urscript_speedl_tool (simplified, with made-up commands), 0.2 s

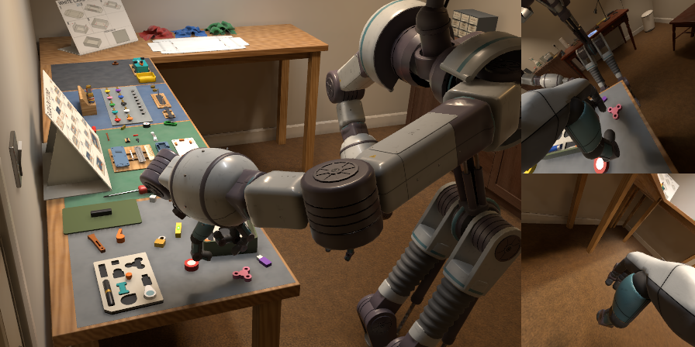R 305 1161 1683, 0 100 1, -71 -1 70, 60, tips 21 18 153, 30 98 155, 6 98 154. L -75 765 1079, -2 100 0, -92 -2 -40, 28, tips 24 -25 133, 25 -92 135, 8 -55 93. Base. Camera 1676, 1 45 89, 100 -2 0

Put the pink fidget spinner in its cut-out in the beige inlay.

right: speedl(in_tool([0.000, 0.000, 0.000, 0.00, 0.00, 0.00]), a=5)
right: rq_move(126)
right: set_thumb([0.000, 0.000, 0.000])
right: set_index([0.000, 0.000, 0.000])
right: set_middle([0.000, 0.000, 0.000])
left: speedl(in_tool([0.015, -0.143, 0.029, 0.01, 0.03, 0.79]), a=5)
left: rq_move(195)
left: set_thumb([0.000, 0.000, 0.000])
left: set_index([0.000, 0.000, 0.000])
left: set_middle([0.000, 0.000, 0.000])
set_base([0.000, 0.000, 0.00])
